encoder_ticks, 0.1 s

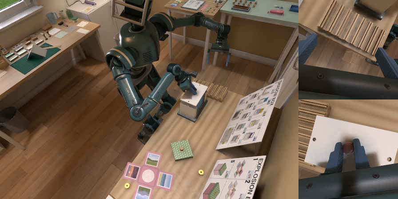R joints 61 33 -61 125 -133 92 50, 448 -53 170, 51 26 -82, 45 -89 0, 20. L joints 60 64 -52 106 -79 75 -38, 466 228 180, 16 -54 -82, -96 -28 -1, 110. Torso joints 395. Base. Camera 729 -748 1011, -44 46 -77, 81 58 -12
2741,2420,1353,3474,540,3091,2620,20,2728,2775,1458,3256,1146,2904,1620,110,395,0,0,2048

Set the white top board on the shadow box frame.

2739,2420,1352,3474,537,3089,2619,0,2727,2775,1458,3256,1146,2905,1620,110,395,0,0,2048
